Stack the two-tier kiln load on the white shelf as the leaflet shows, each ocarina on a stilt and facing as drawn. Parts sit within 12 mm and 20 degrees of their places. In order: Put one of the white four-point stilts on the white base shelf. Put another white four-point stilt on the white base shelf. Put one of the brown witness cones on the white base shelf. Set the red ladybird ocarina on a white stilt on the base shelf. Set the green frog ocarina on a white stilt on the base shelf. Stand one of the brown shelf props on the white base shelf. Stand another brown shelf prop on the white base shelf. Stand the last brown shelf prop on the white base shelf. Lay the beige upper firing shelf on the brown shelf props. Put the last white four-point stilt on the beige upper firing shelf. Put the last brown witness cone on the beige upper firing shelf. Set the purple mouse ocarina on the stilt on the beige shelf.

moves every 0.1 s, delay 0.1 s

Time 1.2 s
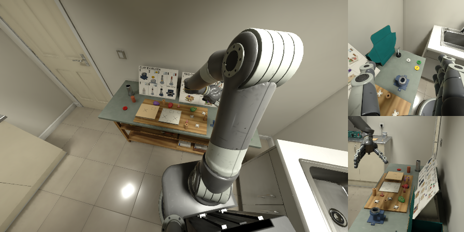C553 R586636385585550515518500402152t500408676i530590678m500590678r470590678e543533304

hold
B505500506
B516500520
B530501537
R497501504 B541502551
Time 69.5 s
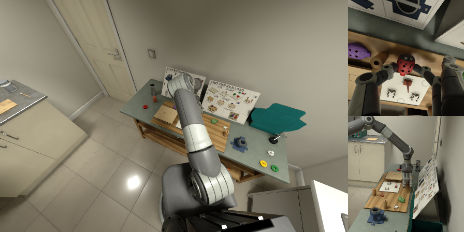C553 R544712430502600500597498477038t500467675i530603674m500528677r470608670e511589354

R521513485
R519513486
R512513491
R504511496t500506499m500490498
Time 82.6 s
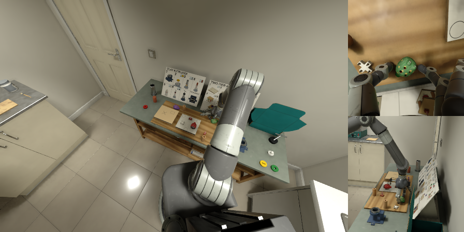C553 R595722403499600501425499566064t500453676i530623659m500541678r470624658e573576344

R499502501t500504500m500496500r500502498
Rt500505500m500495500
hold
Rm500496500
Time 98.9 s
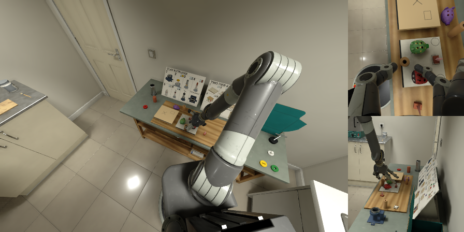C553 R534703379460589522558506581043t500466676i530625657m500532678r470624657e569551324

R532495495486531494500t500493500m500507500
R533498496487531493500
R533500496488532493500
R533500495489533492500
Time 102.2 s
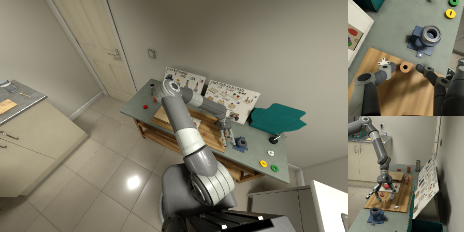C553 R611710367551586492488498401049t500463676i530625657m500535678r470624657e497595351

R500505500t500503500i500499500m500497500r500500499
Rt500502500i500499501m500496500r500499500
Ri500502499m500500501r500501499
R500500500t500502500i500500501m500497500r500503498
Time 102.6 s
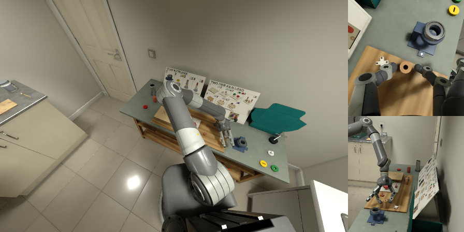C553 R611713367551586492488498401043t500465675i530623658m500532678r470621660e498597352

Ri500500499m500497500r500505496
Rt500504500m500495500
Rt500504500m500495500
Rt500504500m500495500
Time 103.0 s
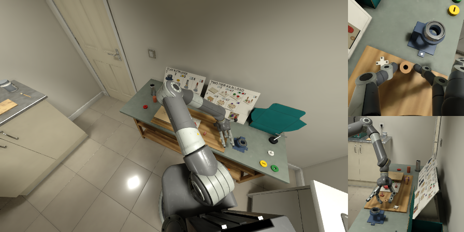C553 R611713367551586492488498401038t500467675i530621660m500529678r470624658e498596352

Rt500504500m500495500
Rt500504500m500495500
Rm500495500
Rt500504501m500495500
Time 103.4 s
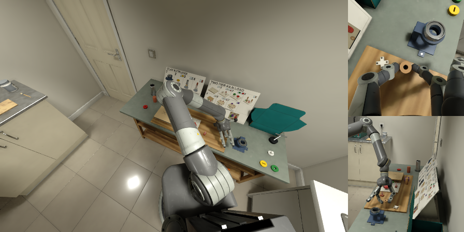C553 R611713367551586492488498401028t500472675i530619662m500523678r470623658e498596351

Rt500501500m500498499
Rt500503499i500502498m500494498r500499501
Ri500499501r500495504
Rt500504499i500498502m500493498r500494505
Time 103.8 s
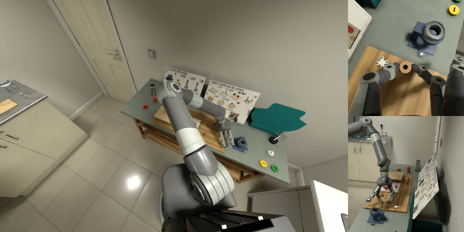C553 R611713367551586492488498401025t500473676i530618662m500521678r470623659e498596351

Ri500498502r500494505
Ri500498502r500494505
Ri500497502
Rr500498502
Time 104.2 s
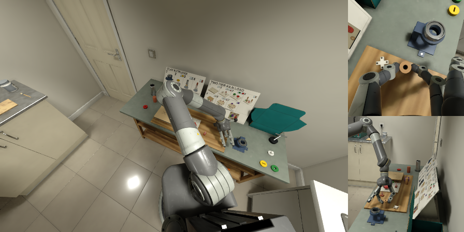C553 R611713367551586492488498401025t500473676i530615665m500521678r470615665e498596352

R500498500
R500491500i500497502
R500483500
R500478499i500496503
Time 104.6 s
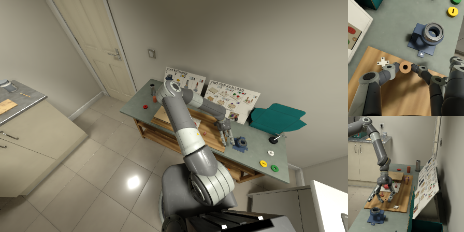C553 R610710367551586493488498401025t500473676i530613667m500521678r470612667e497595351

R500478499
R500486500
hold
Ri500501499
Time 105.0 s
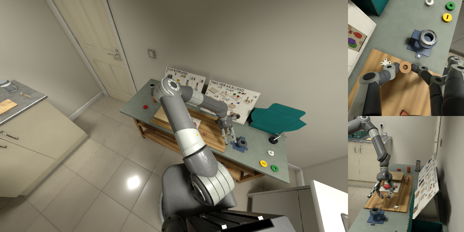C553 R610703367551586493488498401025t500473676i530610669m500521678r470612668e495591349

hold
R499500501500499500500
R494500504500496501500i500498501
R487499508500493502500
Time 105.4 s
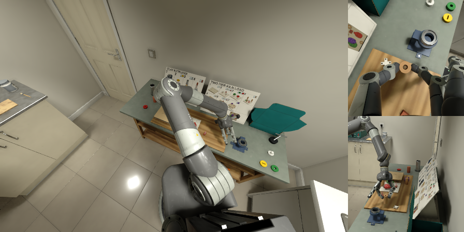C553 R610703367551586493489498401025t500473676i530610668m500521678r470612668e495591348

R479499512499489502500
R473500516499486502500i500497502
R470500519500484503500
R468500520500483503500
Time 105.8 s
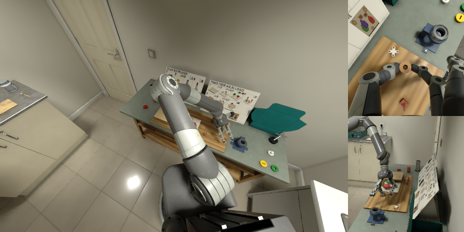C553 R600703374548588501508497400025t500473676i530607670m500521678r470612668e494584344

R468499521500482502500
R467499521501482502500
R468500520501482501500
R469500520501482500500
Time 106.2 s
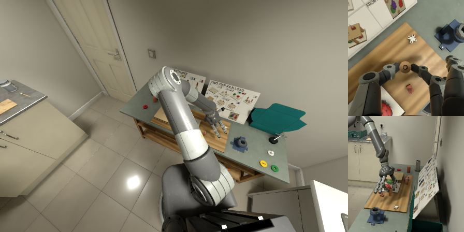C553 R585703383543589515535498406025t500473676i530606671m500521678r470612668e495573339

R467500521501482500500
R467500521501482500500
R468500521502482499500
R469500520502483498500
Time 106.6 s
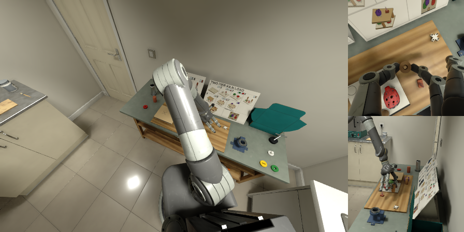C553 R571703393539588527560498420025t500473676i530606671m500521678r470612668e500563335

R472502518502485498500
R476507515502487499500
R486512510502491499500
R494515504
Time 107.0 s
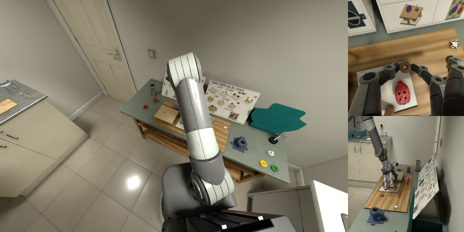C553 R559706400535586537576498435025t500473676i530606671m500521678r470612668e512558335

R497513501
R499508500500499501500m500496499r500501499
R501504499t500501500m500499500r500501500
Rt500499500m500501500
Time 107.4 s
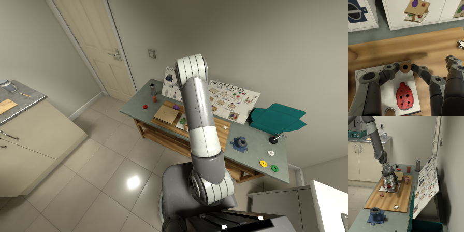C553 R558711401534586539577498437025t500473676i530606671m500521678r470611668e517560339

Rt500498500m500502500r500501499
Rt500496500m500503500
Rt500495500m500504500r500498502
Rt500494500i500509494m500509500r500506495
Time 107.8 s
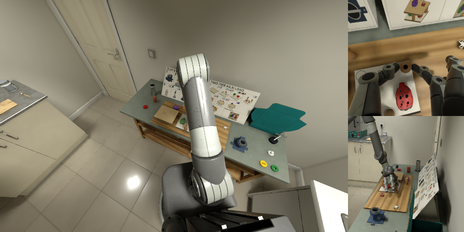C553 R558711401533586539578498437030t500470676i530606671m500524679r470612667e519560339

Rt500496500i500514490r500509493
Ri500514490r500511491
Ri500510492r500508493
Ri500506495r500505496
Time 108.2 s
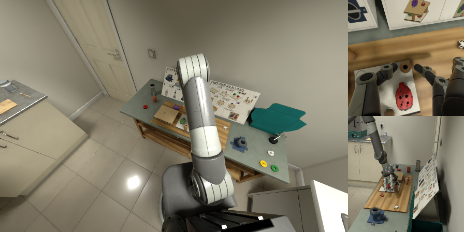C553 R558711401533586539577498437043t500466676i530620661m500532679r470621660e519560339

Ri500503497
Ri500504496
hold
Ri500504496
R500498500i500503497
R499490500
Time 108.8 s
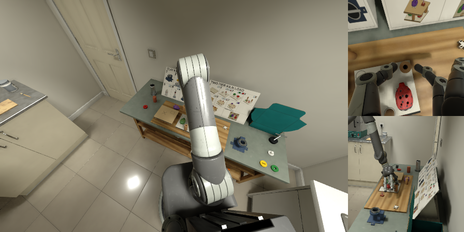C553 R558711401533586539577498437043t500466676i530621660m500532679r470624657e519560339

R498481502500498500500r500500499
R492477509499492500500i500503497
R486478517499487501500t500496500m500503500r500501499
R479487526499483501500t500493500m500507500
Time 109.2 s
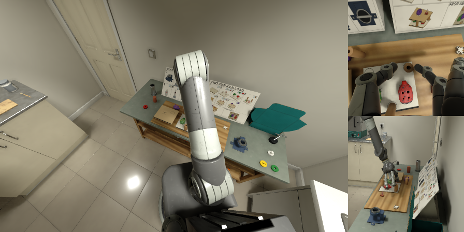C553 R556702404530586541583498444043t500466676i530620661m500532679r470624657e516556334

R474496531500481501500i500503497
R472499533501481500500
R472499533501481500500i500503497
R472500533502481501500i500503497
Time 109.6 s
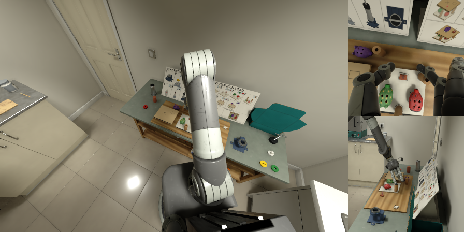C553 R544700417517586547595498469056t500459676i530618663m500539679r470625657e521555335

R473500533503481501500i500503497
R475499531504483500500
R477499526504485500500i500505496
R482500520503488500500
